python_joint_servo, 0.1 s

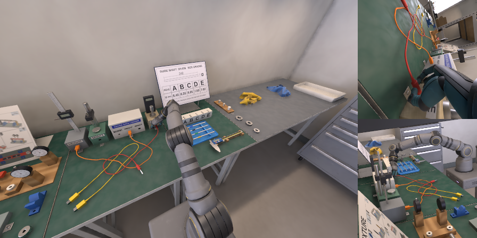R joints -2 54 -26 56 66 75 -131, 641 7 29, 38 1 -92, -2 100 0, 3, tips 16 28 90, 17 49 91, 5 38 54. Torso joints 431. Base. Camera 17 123 594, 71 -33 -63, -42 -91 0
arm.servo_j([-0.038, 0.946, -0.460, 0.969, 1.157, 1.307, -2.292])
arm.gripper.move(0.003)
arm.move_thumb(0.016, 0.028, 0.090)
arm.move_index(0.017, 0.049, 0.091)
arm.move_middle(0.005, 0.038, 0.054)
torso.move(0.431)
base.move(0.000, 0.000, 0.000)

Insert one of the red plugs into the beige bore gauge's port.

arm.servo_j([-0.025, 0.976, -0.457, 0.916, 1.158, 1.316, -2.271])
arm.gripper.move(0.000)
arm.move_thumb(0.017, 0.044, 0.081)
arm.move_index(0.019, 0.033, 0.081)
arm.move_middle(0.005, 0.038, 0.053)
